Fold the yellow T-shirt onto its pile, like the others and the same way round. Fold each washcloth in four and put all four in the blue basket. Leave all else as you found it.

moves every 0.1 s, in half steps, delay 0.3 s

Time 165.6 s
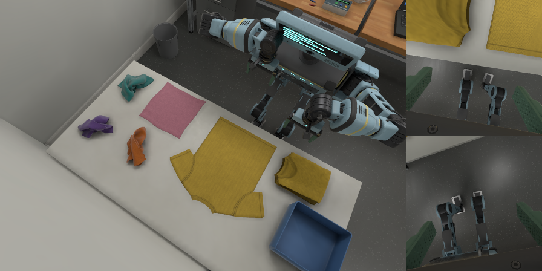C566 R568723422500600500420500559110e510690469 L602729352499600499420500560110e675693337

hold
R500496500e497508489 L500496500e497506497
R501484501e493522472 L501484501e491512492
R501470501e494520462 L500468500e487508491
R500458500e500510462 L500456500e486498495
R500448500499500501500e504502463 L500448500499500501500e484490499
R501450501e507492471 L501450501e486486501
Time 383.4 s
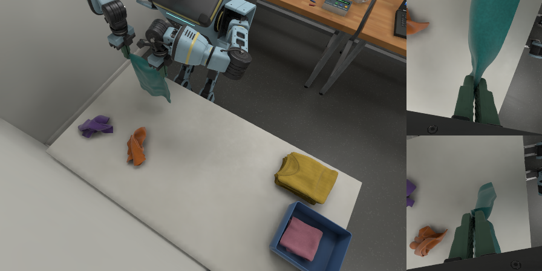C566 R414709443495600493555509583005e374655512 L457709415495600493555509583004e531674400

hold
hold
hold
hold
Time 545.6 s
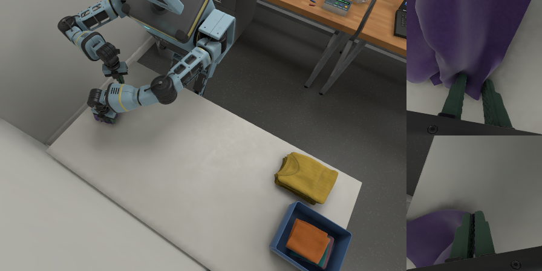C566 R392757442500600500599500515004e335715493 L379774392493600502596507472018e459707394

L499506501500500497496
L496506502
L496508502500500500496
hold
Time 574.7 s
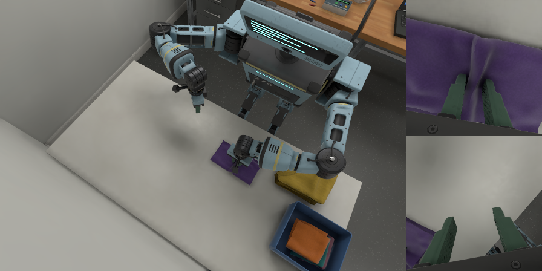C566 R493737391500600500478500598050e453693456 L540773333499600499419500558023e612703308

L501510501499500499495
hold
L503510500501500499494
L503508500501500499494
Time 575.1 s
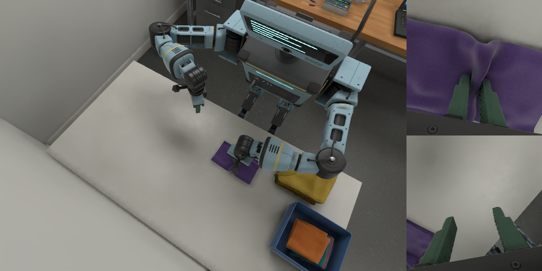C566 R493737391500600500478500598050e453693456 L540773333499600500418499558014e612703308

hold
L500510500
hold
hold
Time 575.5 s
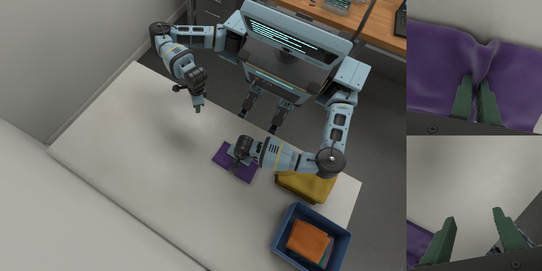C566 R493737391500600500478500598050e453693456 L540773333500600500418500558008e612703308

hold
hold
L503496500500500500507
L503484500500500500504
L500472500500500500504
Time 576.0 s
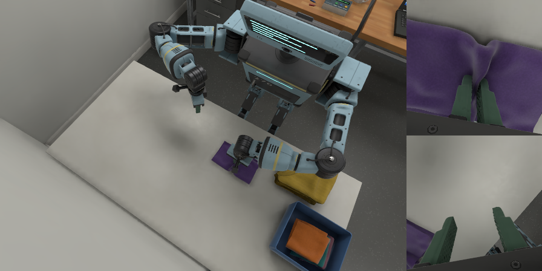C566 R493736391500600500478500598050e453693456 L540773333500600499418500558008e612703309

L499464499500500500490
L500460500
L500456500
L500452500
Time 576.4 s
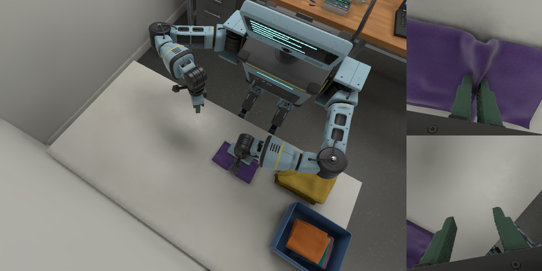C566 R493737390500600500478500598050e453693456 L541769333500600499418500558008e612701308

L500450500
L501446496e503466500
L501440493
L504438490
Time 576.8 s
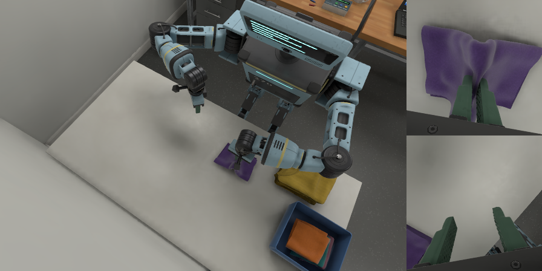C566 R493736390500600500478500598050e453693456 L541759333500600499418500558008e613697308

L505442486
L505450483501500501500
L505460477
L506466464503498503500
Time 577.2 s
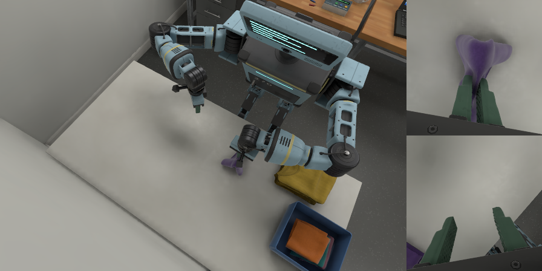C566 R493736391500600500478500598050e453693456 L541746331500600499418500558008e614689308

L507470452503498503500
L508474439503498503500
L510478430504498504500e531492493
Re501494499 L513482427503498506500
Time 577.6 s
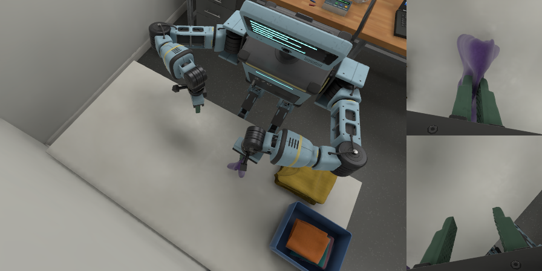C566 R493737391500600500478500598050e453693456 L543737324498600501418498557008e618686307

L517486429502498504500
L520492434502500504500
L523500440503500506500
L522500444503500506500
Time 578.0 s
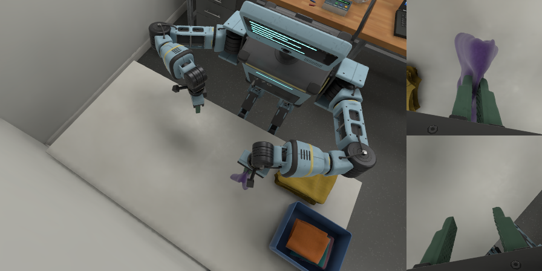C566 R493736390500600500478500598050e453693456 L545732309495600503417494556008e624684306

L525500447503498506500
L526500448503498506500
L527500451503500506500
L528502452503500506500
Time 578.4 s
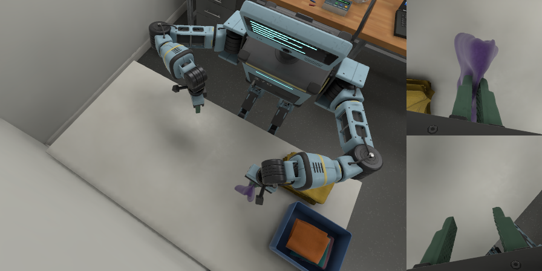C566 R493737390500600500478500598050e453692456 L550732296492600506418490556008e630686304

L527502454503500506500
L528502455504500504500
L528502458504500504500e515502498
L527502462502500504500e515500498
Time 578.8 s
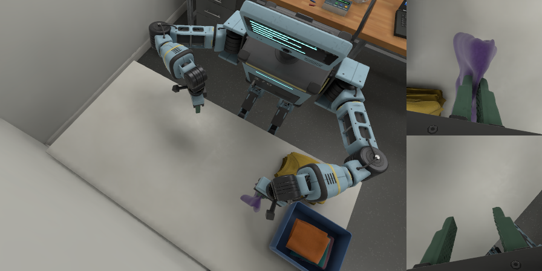C566 R493737391500600500478500598050e453692456 L556732285488599508418486555008e635688303

L526500464502500504500e518500501
L526502467502500504500
L526504469502500504500
L523504475503500503500
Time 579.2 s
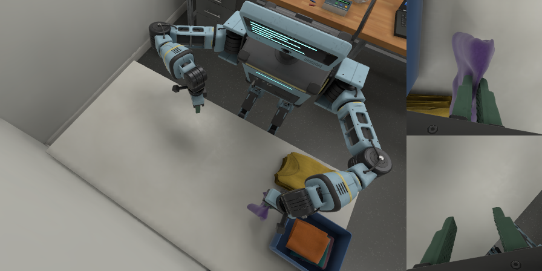C566 R493736391500600500478500598050e453692456 L562732276485598510419482555008e639689303

L520502478503500503500
L512502487
hold
hold
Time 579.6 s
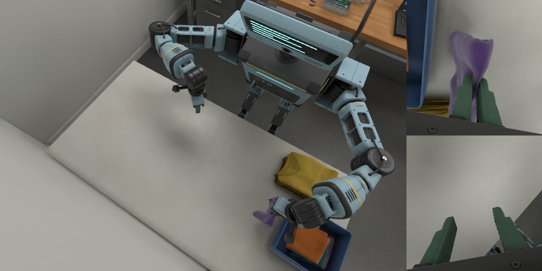C566 R493737390500600500478500598050e453692456 L568733270483598512419479555007e642690303

hold
hold
hold
L497500500
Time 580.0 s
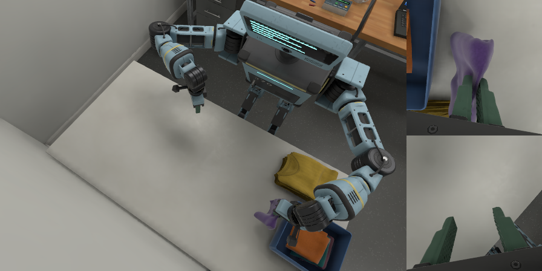C566 R493737391500600500478500598050e453692456 L569733269483598512419479555007e643690303

hold
hold
hold
hold
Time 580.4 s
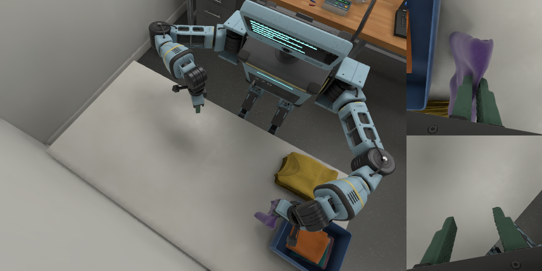C566 R493737391500600500478500598050e453692456 L568733269483598512419479555007e643690303

hold
hold
hold
hold
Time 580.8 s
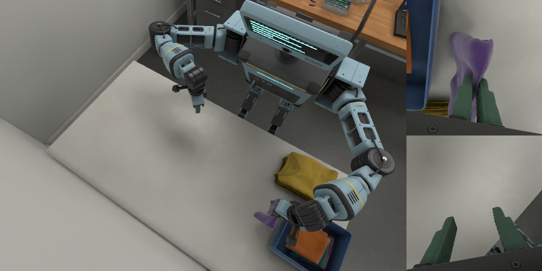C566 R493737391500600500478500598050e453692456 L568733269483598512419479555007e642690303

hold
hold
hold
hold
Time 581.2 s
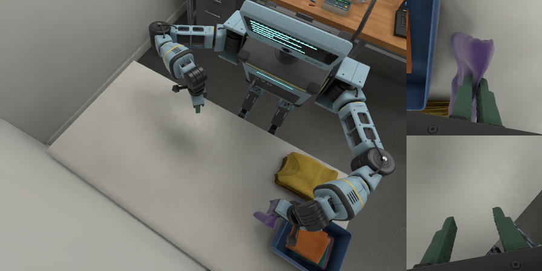C566 R493737391500600500478500598050e453692456 L568733269483598512419479555007e642690303

hold
hold
hold
hold
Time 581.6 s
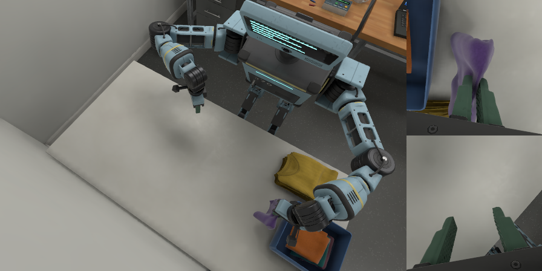C566 R493737391500600500478500598050e453692456 L568733269483598512419479555007e642690303

hold
hold
hold
hold
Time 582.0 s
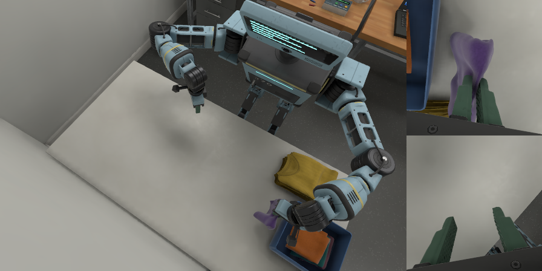C566 R493737391500600500478500598050e453692456 L568733269483598512419479555007e642690303

hold
hold
hold
hold
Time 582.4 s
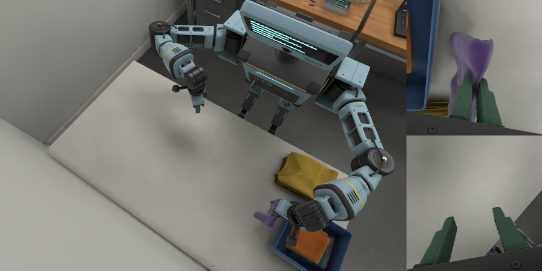C566 R493737391500600500478500598050e453692456 L568733269483598512419479555007e642690303

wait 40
L510500495501500501508
L518500489502500504507
L522500488503500506500
L522502488503500506504
L524502486503500506500
